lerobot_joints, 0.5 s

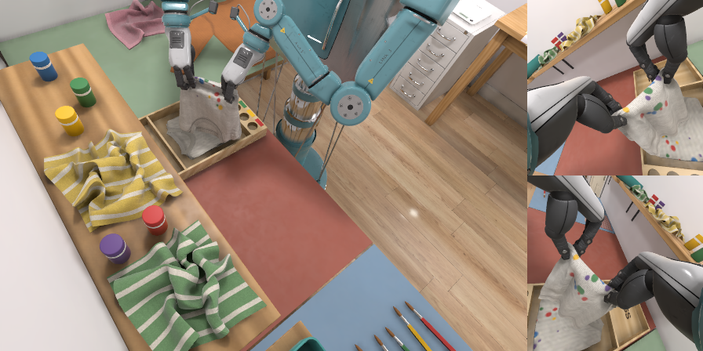R joints 41 39 -52 112 54 -65 14, 427 -98 244, -10 11 -99, 72 69 0, 3, tips 14 32 125, 21 49 125, 4 51 125. L joints 34 5 -67 116 -6 -115 86, 370 -7 245, 5 -12 -99, -93 -37 0, 3, tips 16 -34 125, 22 -51 126, 4 -53 124. Torso joints 432. Base. Camera 775 461 866, -42 -31 -85, -73 67 11
{"right_j1.pos": 41.2, "right_j2.pos": 39.3, "right_j3.pos": -51.8, "right_j4.pos": 112.2, "right_j5.pos": 53.9, "right_j6.pos": -64.9, "right_j7.pos": 14.4, "right_grip.pos": 3, "right_thumb_x.pos": 13.7, "right_thumb_y.pos": 32.2, "right_thumb_z.pos": 124.8, "right_index_x.pos": 21.3, "right_index_y.pos": 48.8, "right_index_z.pos": 125.2, "right_middle_x.pos": 3.6, "right_middle_y.pos": 51.0, "right_middle_z.pos": 125.1, "left_j1.pos": 34.4, "left_j2.pos": 5.4, "left_j3.pos": -66.6, "left_j4.pos": 115.6, "left_j5.pos": -6.4, "left_j6.pos": -114.9, "left_j7.pos": 86.5, "left_grip.pos": 3, "left_thumb_x.pos": 16.4, "left_thumb_y.pos": -33.7, "left_thumb_z.pos": 124.6, "left_index_x.pos": 21.7, "left_index_y.pos": -50.7, "left_index_z.pos": 125.8, "left_middle_x.pos": 3.9, "left_middle_y.pos": -52.9, "left_middle_z.pos": 123.7, "t1.pos": 431.6, "forward.pos": 0.0, "left.pos": 0.0, "turn_left.pos": 0.0}

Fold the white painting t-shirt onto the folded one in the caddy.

{"right_j1.pos": 41.4, "right_j2.pos": 39.0, "right_j3.pos": -51.9, "right_j4.pos": 111.9, "right_j5.pos": 54.0, "right_j6.pos": -65.1, "right_j7.pos": 14.3, "right_grip.pos": 0, "right_thumb_x.pos": 18.4, "right_thumb_y.pos": 64.5, "right_thumb_z.pos": 111.8, "right_index_x.pos": 18.4, "right_index_y.pos": 29.0, "right_index_z.pos": 115.6, "right_middle_x.pos": 4.6, "right_middle_y.pos": 42.0, "right_middle_z.pos": 120.4, "left_j1.pos": 34.3, "left_j2.pos": 5.6, "left_j3.pos": -66.4, "left_j4.pos": 115.7, "left_j5.pos": -6.2, "left_j6.pos": -114.6, "left_j7.pos": 86.4, "left_grip.pos": 0, "left_thumb_x.pos": 18.0, "left_thumb_y.pos": -63.4, "left_thumb_z.pos": 112.1, "left_index_x.pos": 18.4, "left_index_y.pos": -28.6, "left_index_z.pos": 114.4, "left_middle_x.pos": 4.8, "left_middle_y.pos": -47.7, "left_middle_z.pos": 120.8, "t1.pos": 431.6, "forward.pos": -16.7, "left.pos": -8.5, "turn_left.pos": -6.0}
